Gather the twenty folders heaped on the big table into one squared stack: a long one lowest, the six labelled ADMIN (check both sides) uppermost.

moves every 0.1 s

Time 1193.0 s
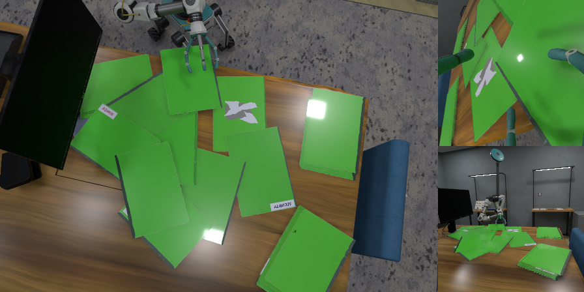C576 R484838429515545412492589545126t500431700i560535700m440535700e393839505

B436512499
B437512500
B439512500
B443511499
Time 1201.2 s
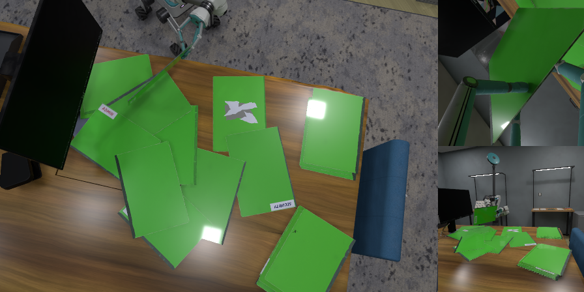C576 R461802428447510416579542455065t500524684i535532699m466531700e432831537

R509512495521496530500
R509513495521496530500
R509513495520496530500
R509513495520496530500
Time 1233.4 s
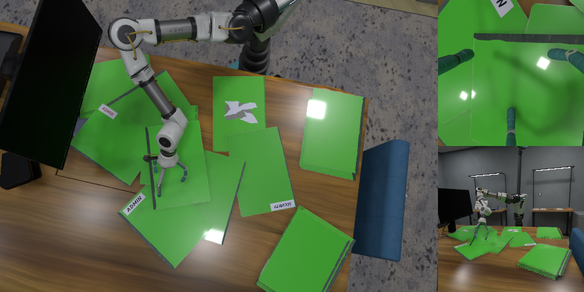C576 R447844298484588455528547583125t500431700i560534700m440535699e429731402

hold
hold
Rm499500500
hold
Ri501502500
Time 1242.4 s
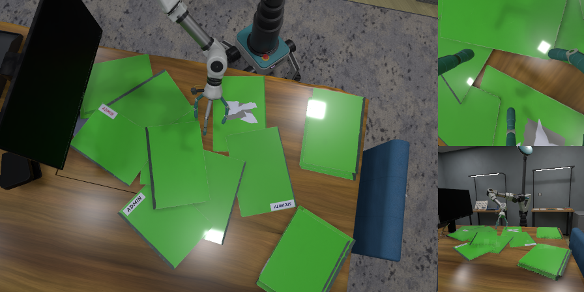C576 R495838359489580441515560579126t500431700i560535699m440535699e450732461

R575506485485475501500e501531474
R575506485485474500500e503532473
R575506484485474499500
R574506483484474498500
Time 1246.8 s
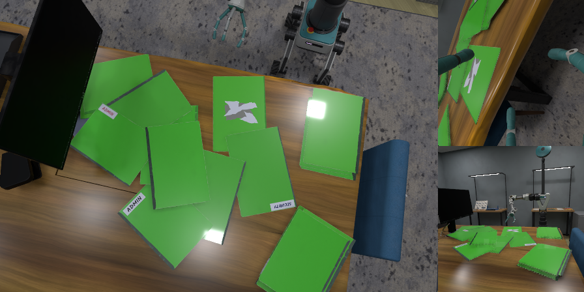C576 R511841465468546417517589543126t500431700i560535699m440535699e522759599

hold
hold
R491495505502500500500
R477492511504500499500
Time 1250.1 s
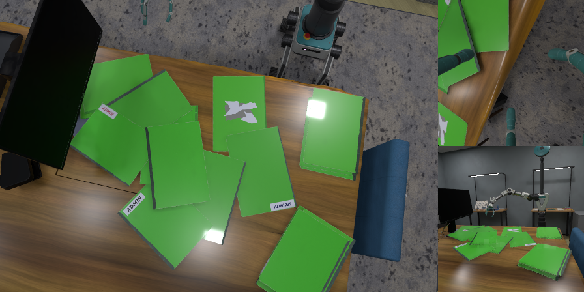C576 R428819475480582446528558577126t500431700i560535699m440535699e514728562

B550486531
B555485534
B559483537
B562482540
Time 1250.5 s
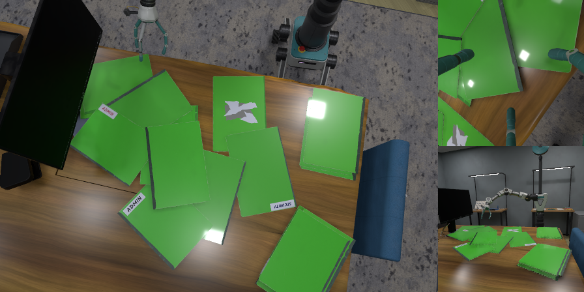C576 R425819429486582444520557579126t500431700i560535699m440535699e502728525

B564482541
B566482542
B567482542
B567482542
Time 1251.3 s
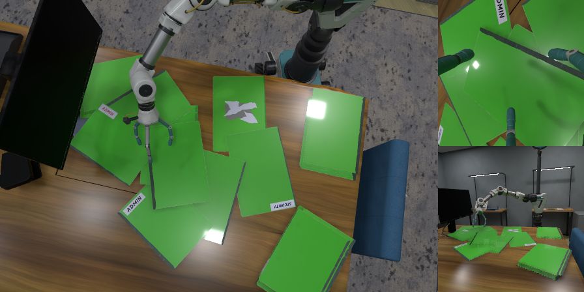C576 R439819321500582443499557582126t500431700i560535699m440535699e490728434

B551486532
B544487528
B538489524
B531491521
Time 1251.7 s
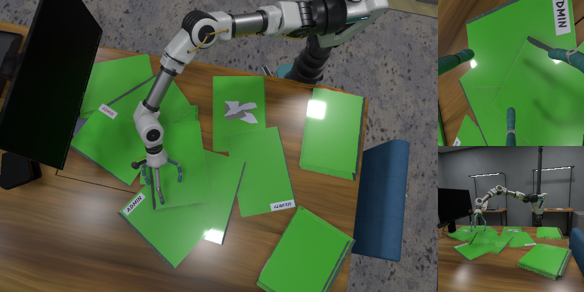C576 R450819284505582443492557582126t500431700i560535699m440535699e491727401

B524493516
B517495511
R502499504 B509497505
hold
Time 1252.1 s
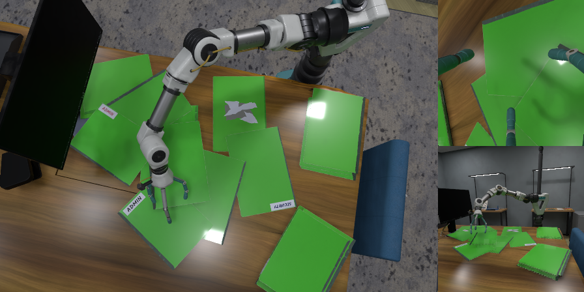C576 R456819270507582443489557581126t500431700i560535699m440535699e492727388

hold
hold
hold
hold
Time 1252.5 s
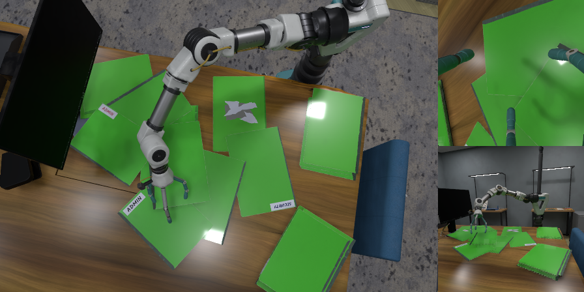C576 R456819270507582443489557581126t500431700i560535699m440535699e492728388

hold
hold
hold
R501513496502500500500
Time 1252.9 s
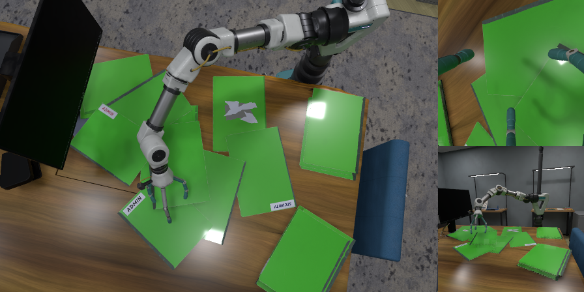C576 R456819270507582443489557581126t500431700i560535699m440535699e492728388

R502525489504501501500
R502536484506501501500
R502539483507501501500
R501538485507501501500
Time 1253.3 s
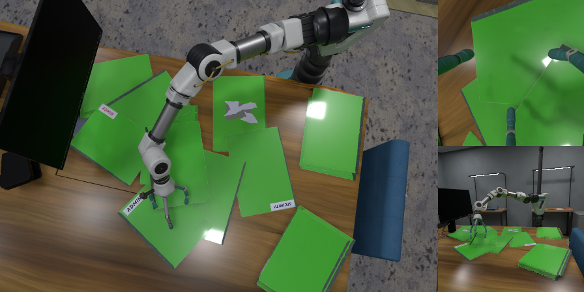C576 R456831265506586449490551585126t500431700i560535699m440535699e494735378

R502537488505500501500
R503535490504499501500
R503530496502498501500
R502523499501498502500
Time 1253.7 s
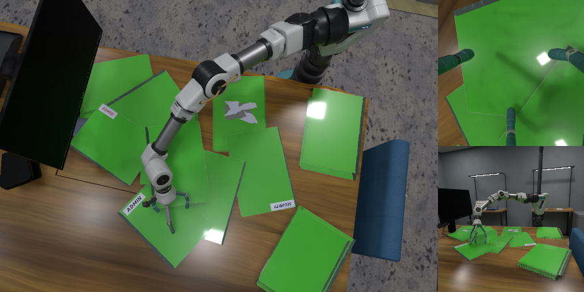C576 R456843261506588454488547588126t500431700i560535699m440535699e498744368

R502514502
R502506503499499501500
hold
hold
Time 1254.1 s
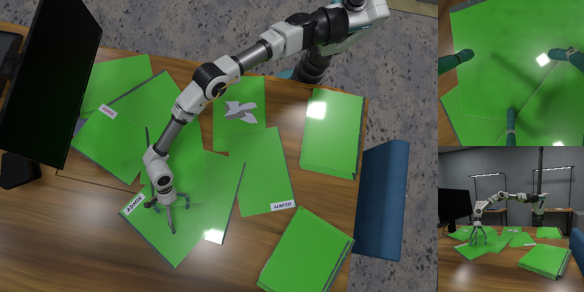C576 R456845261506588453486547587126t500431700i560535699m440535699e498746368

hold
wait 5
R501498506
R500498509
R498499513501502500500
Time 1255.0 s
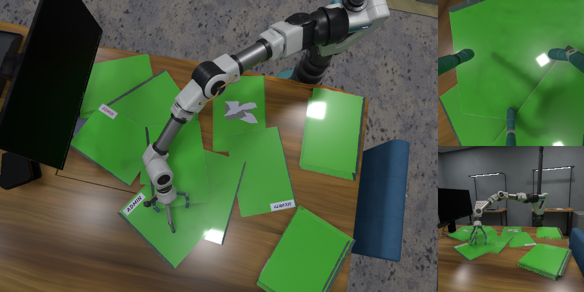C576 R456845263506588453486547587126t500431700i560535699m440535699e497746369

R494499517501503500500
R489499522500506500500
R484500527500509500500
R480499532500511500500
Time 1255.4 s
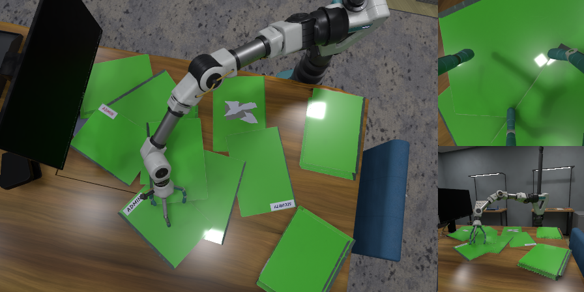C576 R451845269502588453493547588126t500431700i560534699m440535699e495743374

R479499535500513500500
R479499537500514500500
R480500539500514500500
R481500540500514500500
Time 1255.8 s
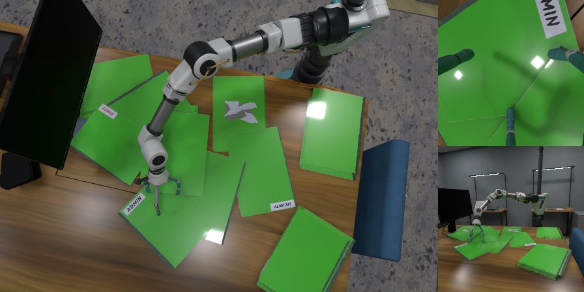C576 R442845281495588453507547588126t500431700i560534699m440534699e491739383

R483499541501514501500m500501500
R484499542501514501500
R485499543501514502500
R487499544501514502500m500502500
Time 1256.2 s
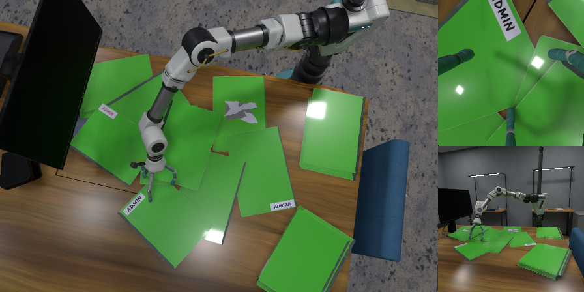C576 R436845294486588455521547586126t500431700i560534699m440534699e490732390

R489500544501513502500
R496500544501510501500
R503500544500507501500
R510501544m501502500
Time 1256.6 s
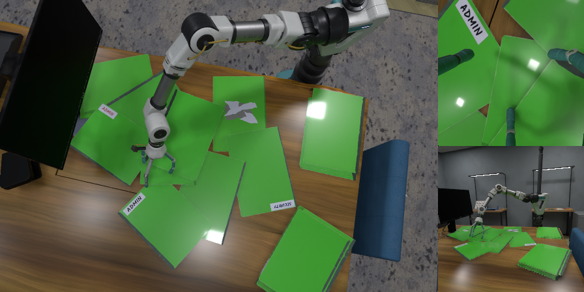C576 R434844309480588457530547583126t500431700i560534699m440534699e490724397

R514501543500502501500
R517501543
R518501542
R517500543
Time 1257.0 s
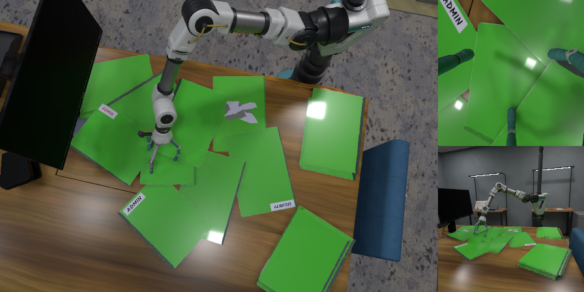C576 R439845323479588457531547582126t500431700i560534699m440536699e490718409

R518500543m499500500
R518500542501500501500
R518499541m499499500
R517500538
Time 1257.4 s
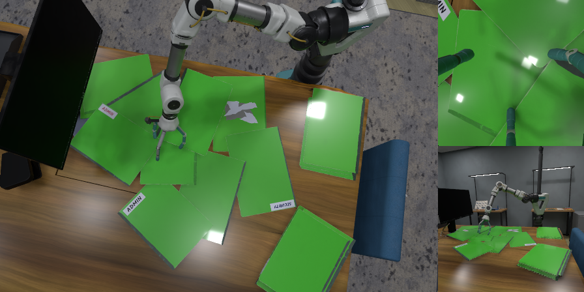C576 R445844337478588458530547583126t500431700i560534699m440535699e491714420

R514501534
R509501523
R505501512
Rm501502500
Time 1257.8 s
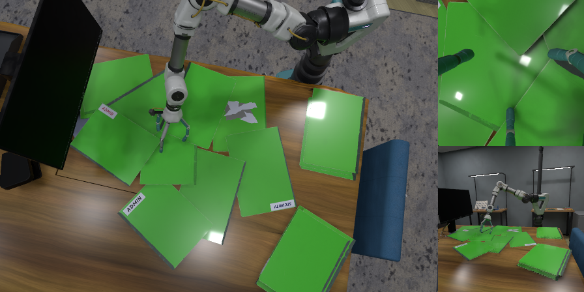C576 R447845344478588458531547583126t500431700i560534699m439533700e492713428

hold
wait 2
Rm500503500
R500501500
hold
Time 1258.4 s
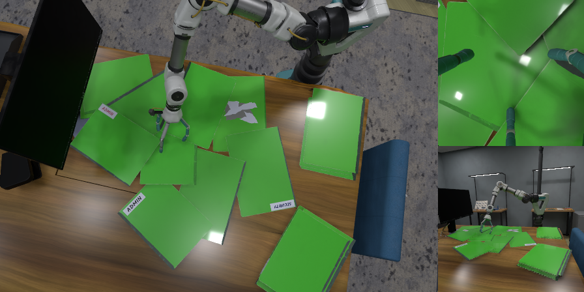C576 R447845344478588458531547583126t500431700i560534699m440534700e492713428

hold
hold
Rm500503500 B499501500
B492506500
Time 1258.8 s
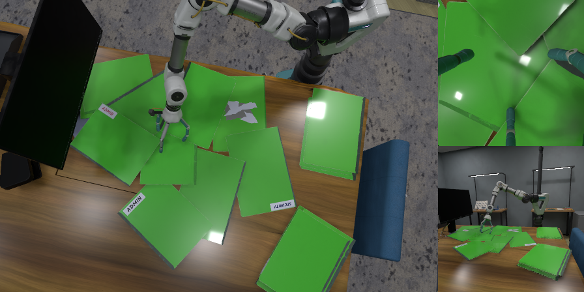C576 R447845344478588458531547583125t500431700i560534699m440533700e492713428

B481514500
B469523500
Rm500505500 B462529500
Rm500505500 B462529500
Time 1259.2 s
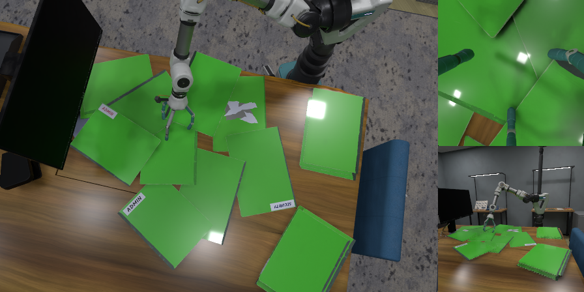C576 R454845360479588458531547583126t500431700i560534699m441536700e499712442

Rm499503500 B468524500
Rm499501500 B478515500
Rm499499500
Rm500498500
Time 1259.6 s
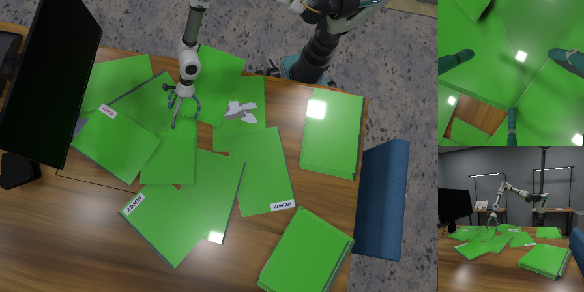C576 R459844370478588458530547583127t500431700i560534699m440537700e503713453

Rm500498500
R499502500m500498500
R502498502500500500500
hold
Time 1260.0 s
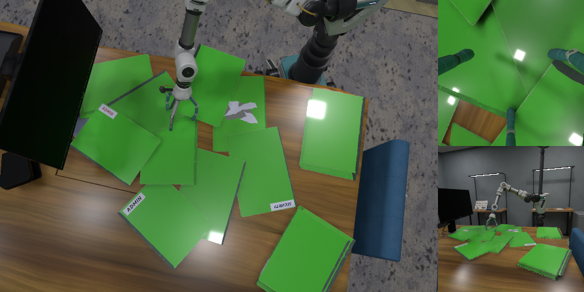C576 R457845368479588458531546583126t500431700i560534699m439534700e502713452

hold
hold
hold
R501500501
hold
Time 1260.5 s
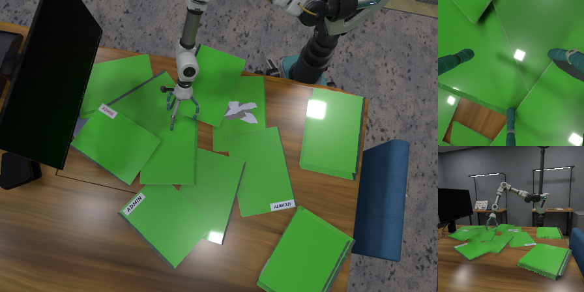C576 R458845368479588458531546583126t500431700i560534699m439534700e503713452

hold
R502488503499504498500
R505477502497506497500
R521474494494505498500
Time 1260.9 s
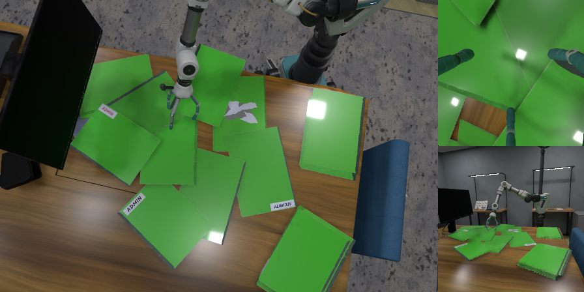C576 R459840369479588458535547581126t500431700i560534699m439534700e504710453

R539480483491500500500
R553491472489495502500
R559498465489491504500
R562502463488489504500
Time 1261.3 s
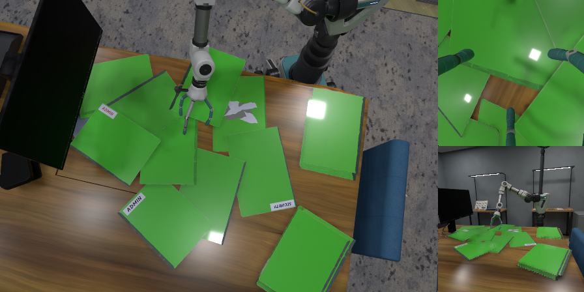C576 R475837359479582447529557577126t500431700i560534699m439534700e505710458

R564503462488488504500
R564503462487489503500
R564504461487489503500
R563504461487488503500
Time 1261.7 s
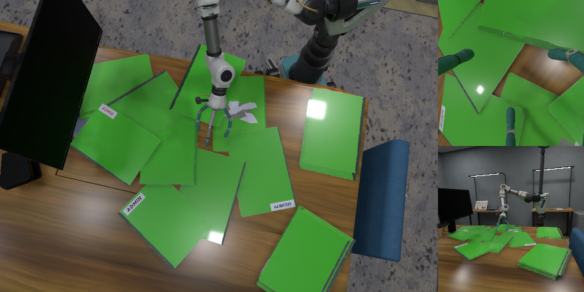C576 R497837345484572433517569570126t500431700i560534699m439534700e500720458

R563504461487488503500
R563504462487488502500e485544481
R563504461487489502500e486544475
R563504461487489501500e489545469
